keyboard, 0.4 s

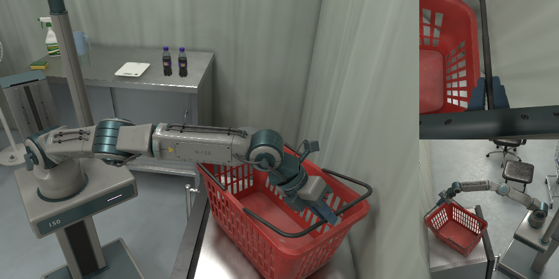R 263 560 513, 67 73 -15, 45 -55 -70, 11. Camera 1723, 0 56 83, 100 1 0

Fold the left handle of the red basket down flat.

> d3 f26 s4 k1 l1 z17
